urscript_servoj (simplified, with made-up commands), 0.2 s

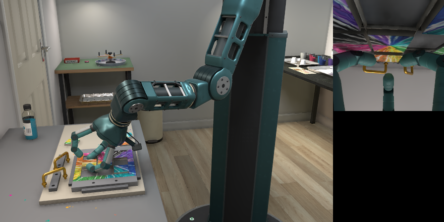R joints 36 18 81 -40 -95 -28, 411 -386 746, 32 -60 -73, 94 12 31, 36, tips 0 -31 137, 25 14 137, -17 10 134. Torso joints 613. Base. Camera 1083 68 1150, -90 -29 -32, -30 95 -1
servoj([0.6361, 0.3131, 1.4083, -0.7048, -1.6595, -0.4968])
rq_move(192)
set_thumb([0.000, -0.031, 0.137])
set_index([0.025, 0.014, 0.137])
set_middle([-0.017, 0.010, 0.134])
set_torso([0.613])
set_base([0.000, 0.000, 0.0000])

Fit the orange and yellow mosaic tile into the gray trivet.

servoj([0.6360, 0.3129, 1.4049, -0.7043, -1.6572, -0.4948])
rq_move(199)
set_thumb([0.000, -0.030, 0.136])
set_index([0.024, 0.012, 0.136])
